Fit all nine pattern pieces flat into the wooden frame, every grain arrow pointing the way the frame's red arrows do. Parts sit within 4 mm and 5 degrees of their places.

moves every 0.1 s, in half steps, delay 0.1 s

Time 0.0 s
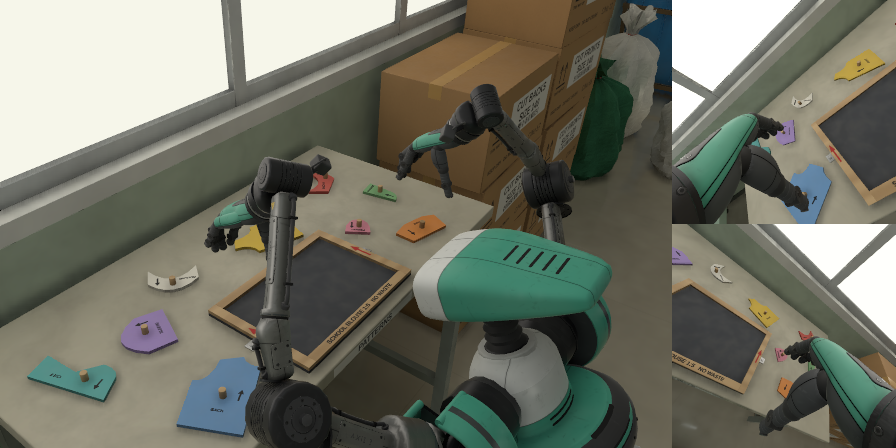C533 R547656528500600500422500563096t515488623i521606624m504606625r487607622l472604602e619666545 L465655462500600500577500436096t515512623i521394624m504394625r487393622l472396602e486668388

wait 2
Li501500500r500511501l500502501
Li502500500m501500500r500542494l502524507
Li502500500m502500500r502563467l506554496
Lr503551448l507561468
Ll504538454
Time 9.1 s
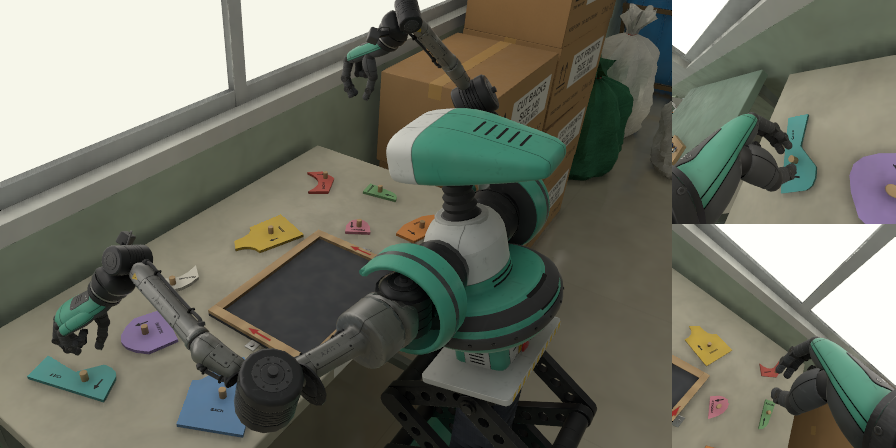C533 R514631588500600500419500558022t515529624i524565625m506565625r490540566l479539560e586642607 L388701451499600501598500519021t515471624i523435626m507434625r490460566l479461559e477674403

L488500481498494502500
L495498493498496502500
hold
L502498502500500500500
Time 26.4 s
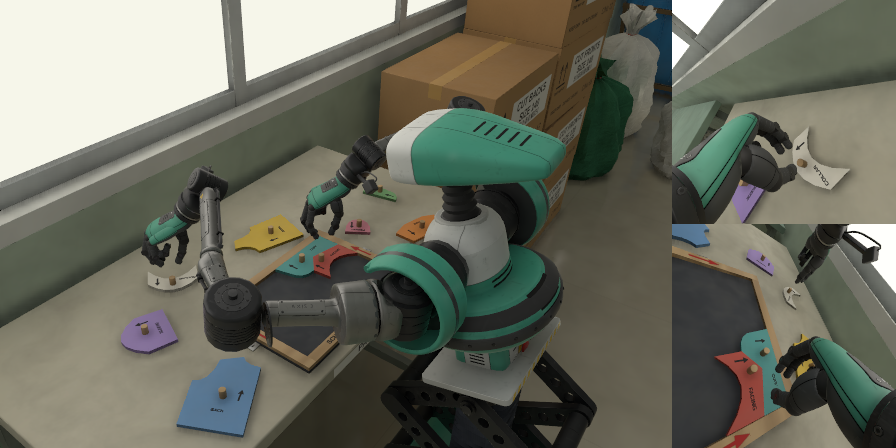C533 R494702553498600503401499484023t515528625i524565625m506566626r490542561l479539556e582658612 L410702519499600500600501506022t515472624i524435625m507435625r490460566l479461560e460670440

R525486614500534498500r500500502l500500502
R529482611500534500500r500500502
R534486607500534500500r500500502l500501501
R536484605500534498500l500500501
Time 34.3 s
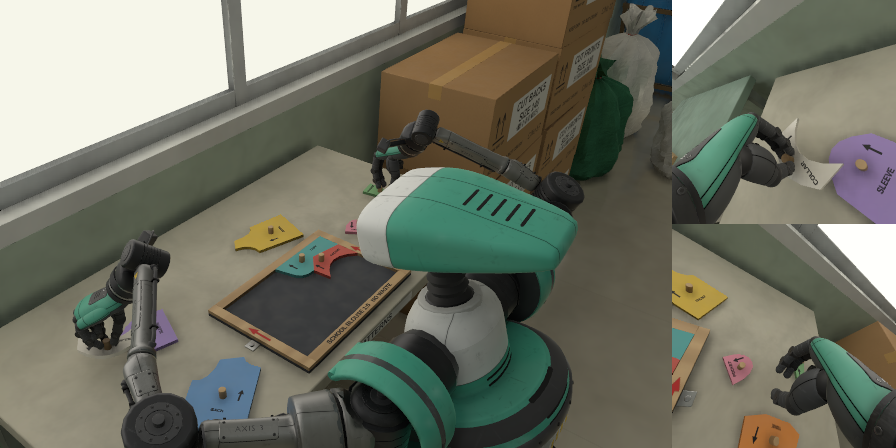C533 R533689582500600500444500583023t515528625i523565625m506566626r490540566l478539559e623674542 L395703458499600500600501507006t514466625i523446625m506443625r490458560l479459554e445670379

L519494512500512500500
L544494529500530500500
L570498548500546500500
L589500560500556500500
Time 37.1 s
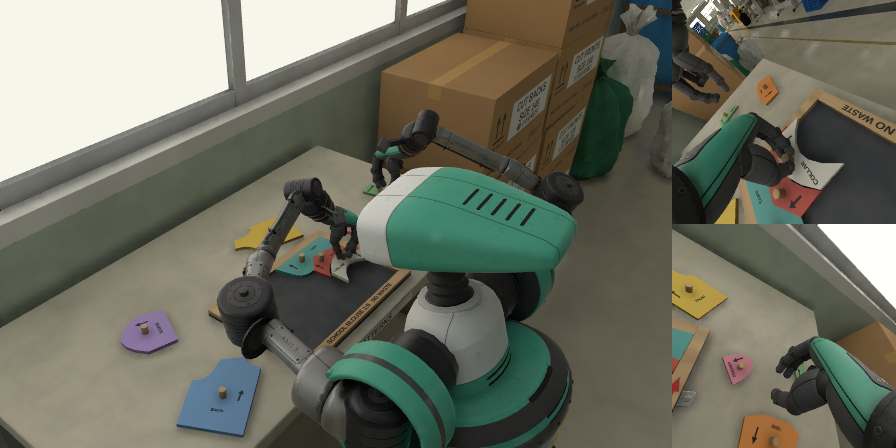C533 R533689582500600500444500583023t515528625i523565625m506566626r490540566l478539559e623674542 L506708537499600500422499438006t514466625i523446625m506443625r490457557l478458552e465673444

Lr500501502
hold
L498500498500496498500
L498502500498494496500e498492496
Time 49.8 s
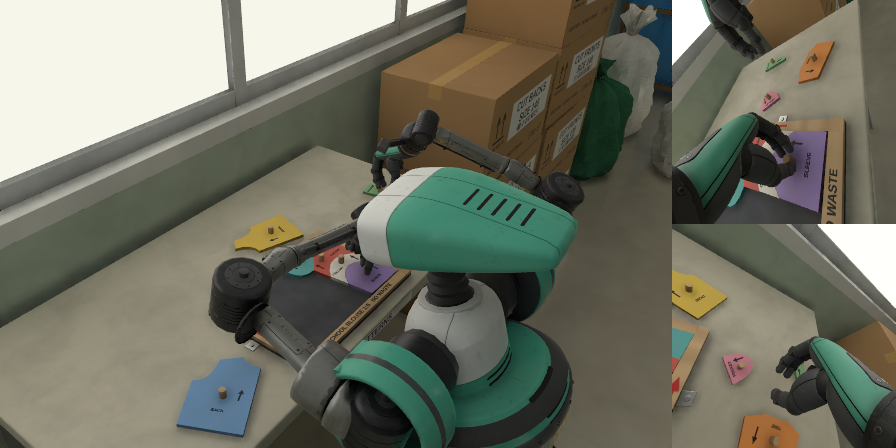C533 R533689582500600500444500583023t515528625i523565625m506566626r490540566l478539559e623674542 L520711529497600504501504400012t515468625i524441625m506441626r490457557l478458552e463660440

L485456494t500505499i500495500r500500504l501502505
L461466480500506498500t500503500r500501504
L436482467498510498500m500499500r500503504l500500503e457500445
L414494454498514500500r500502504l500500502e447506424
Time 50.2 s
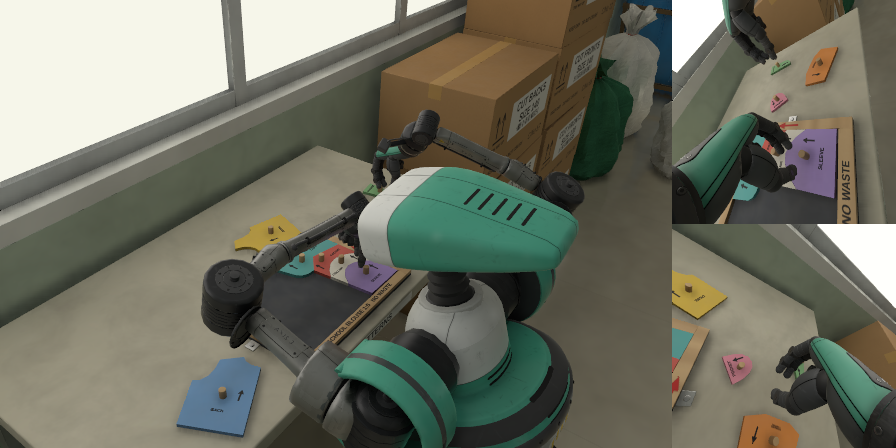C533 R533689582500600500444500583023t515528625i523565625m506566626r490540566l478539559e623674542 L512704525498600504497504400022t515472625i524436625m506434625r490459561l479460556e458658432

L405498444498516500500t500499500i500499501r500501504
L406498438498518498500l500500502
L410498434498518498500
L414498431498518500500r500500501e469520405
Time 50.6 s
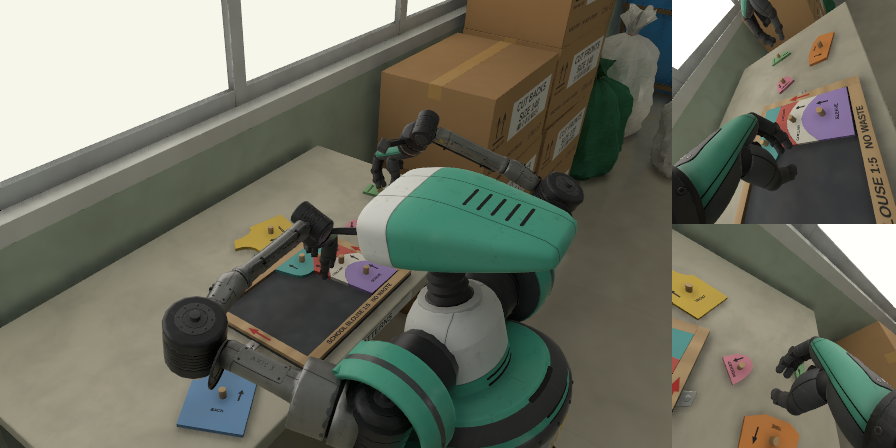C533 R533689582500600500444500583023t515528625i523565625m506566626r490540566l478539559e623674542 L494703513498600504486503401022t515472625i524434626m506435625r490460565l478460558e449661417

L417498429498516500500l501501501
L425498424498516500500
L429498422498518500500
L432498417498518500500
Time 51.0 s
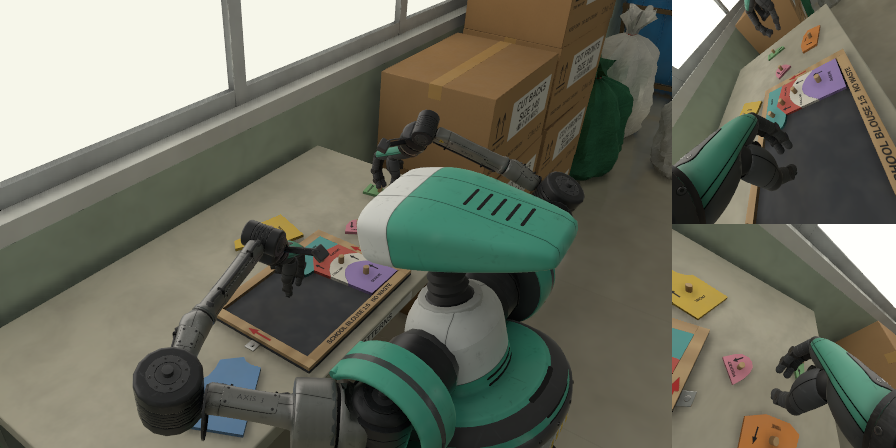C533 R533689582500600500444500583023t515528625i523565625m506566626r490540566l478539559e623674542 L477703497499600503473503404022t515472625i524434626m506435625r490460566l479461559e444667396

L438498415498518498500e506514411
L443498410496518498500
L445498408496518500500
L451498405498518500500
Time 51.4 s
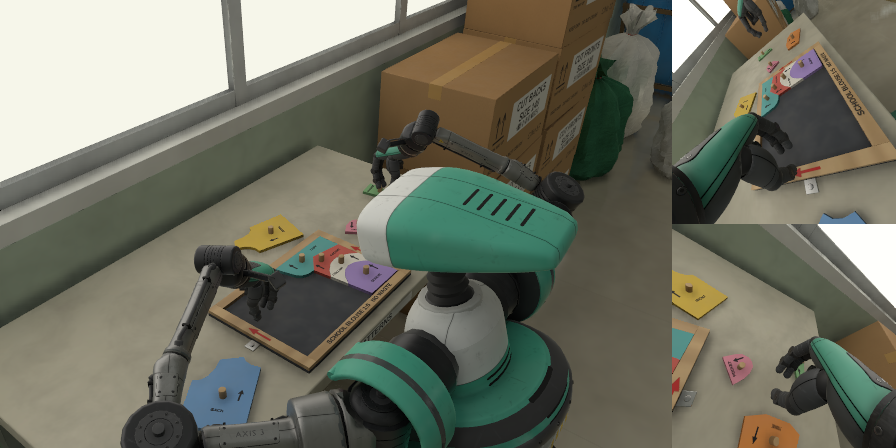C533 R533689582500600500444500583023t515528625i523565625m506566626r490540566l478539559e623674542 L462703475499600502459502409022t515472625i524435626m506435625r490460566l479461560e447672371

L456498400498516500500
L460498396496516500500
L466498395496518498500
L472498400496516498500
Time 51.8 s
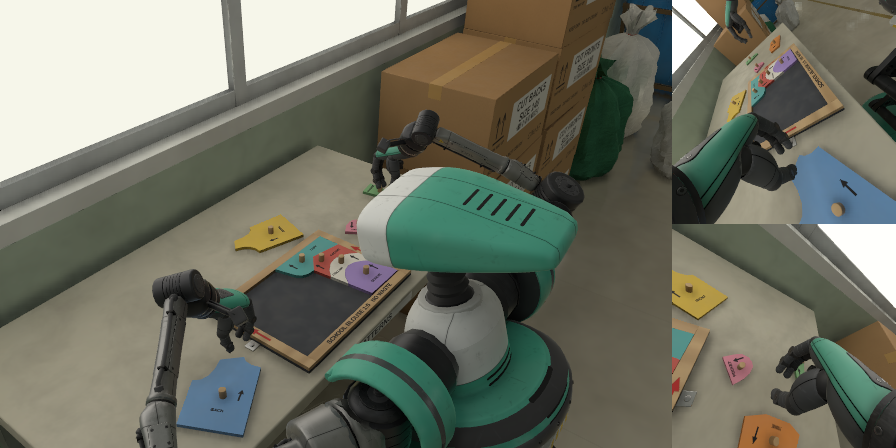C533 R533689582500600500444500583023t515528625i523565625m506566626r490540566l478539559e623674542 L455702456499600502449501414022t515472625i524435626m506435625r490460566l479461560e452674358

L478498412496514500500
L485498441498510500500
L492500469498506500500
L497500488
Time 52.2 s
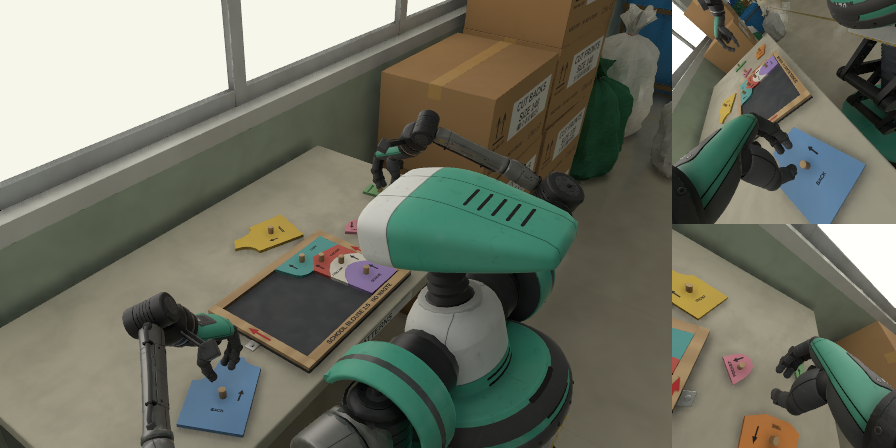C533 R533689582500600500444500583023t515528625i523565625m506566626r490540566l478539559e623674542 L451702439499600502442501419022t515472625i524435626m506435625r490460566l479461560e460674346

hold
hold
L502512500
L502526500
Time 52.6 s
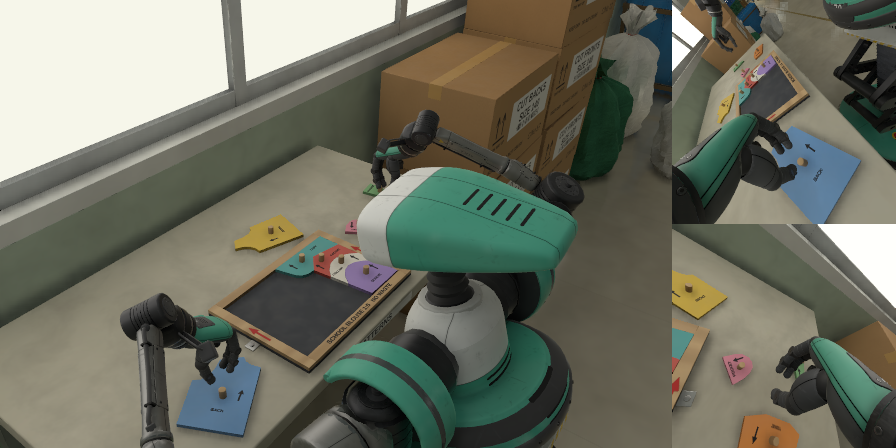C533 R533689582500600500444500583023t515528625i523565625m506566626r490540566l478539559e623674542 L451702439499600501441500419022t515472625i524435626m506435625r490460566l479461560e461674345

L500538500
L500542498t500496500i500504500m500503500
L500538498t500494500i500506500m500505500
L500532500498500500500t500494500i500507500m500505500
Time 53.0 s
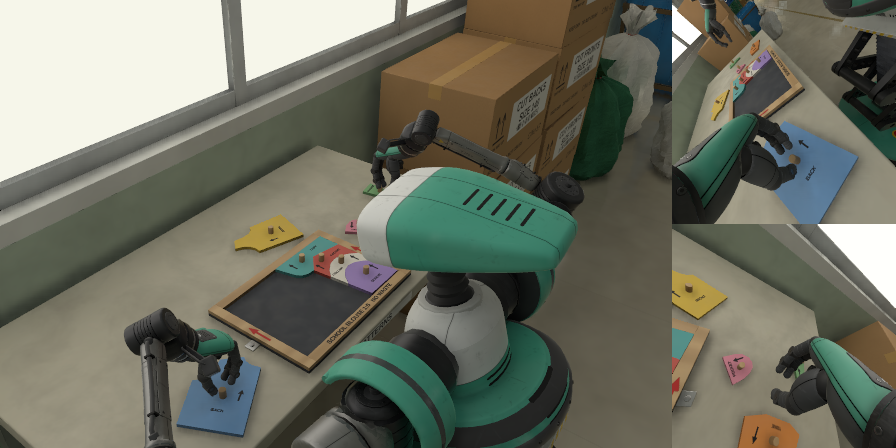C533 R533689582500600500444500583023t515528625i523565625m506566626r490540566l478539559e623674542 L451712438499600500441500419016t515469625i524438626m506437625r490460566l479461560e462675344

L502520500t500494500i500507500m500505500
L502510500t500495500i500507500m500505500
Lt500495500i500507499m500503500
Lt500496499i500503499m500501499
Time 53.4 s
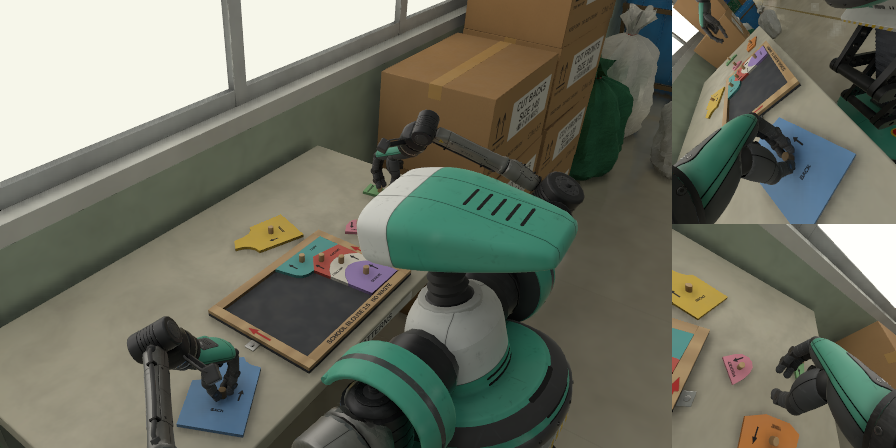C533 R533689582500600500444500583023t515528625i523565625m506566626r490540566l478539559e623674542 L451714439499600500441499419006t515464625i524444626m506441626r490460566l479461560e462676344

Lt501492497i499503498m500503498r500499498l500500498
Lt501491496m500504498r500500497l501500497
Lt501490497i498506498m500506498
L500492500r500500497l501499497
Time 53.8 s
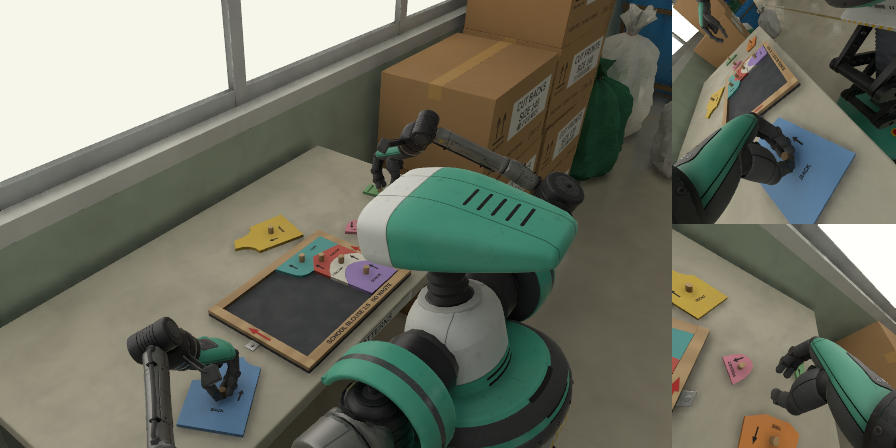C533 R533689582500600500444500583023t515528625i523565625m506566626r490540566l478539559e623674542 L451715438499600499441499419005t515463624i524444626m506441625r490460564l479461557e462676344

L500480500r500500497
L501458506
L500444514500496500500i499505498r500500497l500500498e487488514
L501448542500486498500e477486529
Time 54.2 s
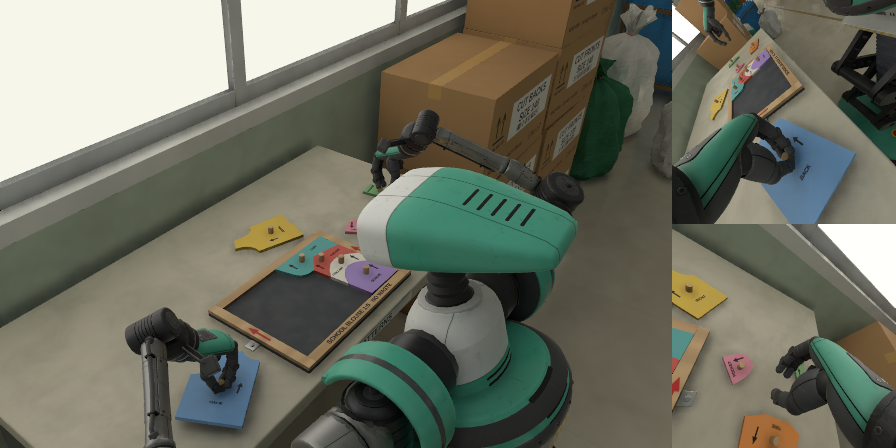C533 R533689582500600500444500583023t515528625i523565625m506566626r490540566l478539559e623674542 L451709439499600500442499419005t515464625i524445626m507442625r490460561l479460555e461675344

L504460572500476500500
L509478596500466500500r500499498l500499498
L516494607500460500500
L526498608500458500500e464488571
